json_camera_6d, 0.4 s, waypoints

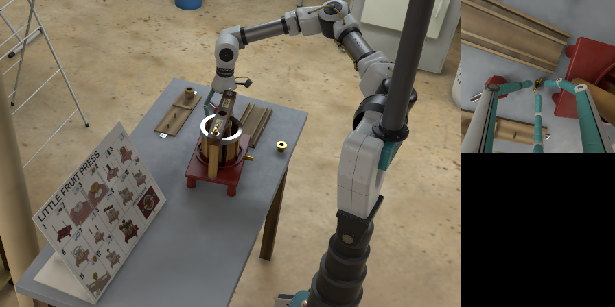R -34 -103 2144, -7 80 60, -48 50 -72, 30, tips 0 -21 200, 19 11 200, -18 11 200. Base. Camera 1378, 7 -75 -66
{"arm": {"position": [-0.034, -0.103, 2.144], "rotation": [0.872, 0.343, -0.350, -0.484, 0.496, -0.721], "gripper": 0.030, "thumb": [0.000, -0.021, 0.200], "index": [0.019, 0.011, 0.200], "middle": [-0.018, 0.011, 0.200]}, "base": [0.000, 0.000, 0.000]}

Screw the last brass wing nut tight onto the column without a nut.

{"arm": {"position": [-0.036, -0.081, 2.163], "rotation": [0.875, 0.306, -0.375, -0.477, 0.413, -0.776], "gripper": 0.017, "thumb": [0.000, -0.013, 0.200], "index": [0.012, 0.007, 0.200], "middle": [-0.012, 0.007, 0.200]}, "base": [0.000, 0.000, 0.000]}
